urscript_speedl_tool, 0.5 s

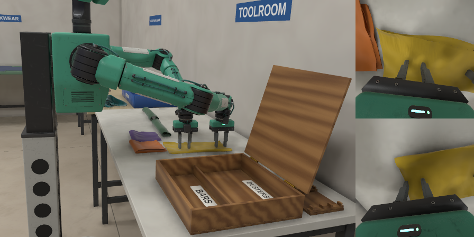R 227 514 1570, 1 100 0, -98 1 -22, 34. L 51 514 1531, 0 100 -1, 98 0 21, 34. Base. Camera 1378, 1 24 97, 100 -4 0

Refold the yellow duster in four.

speedl(in_tool([0.032, -0.007, 0.001, 0.00, 0.00, -0.09]), a=5) # right
rq_move(176) # right
speedl(in_tool([-0.046, 0.008, 0.000, 0.00, 0.00, -0.09]), a=5) # left
rq_move(177) # left
set_base([0.000, 0.000, 0.000])
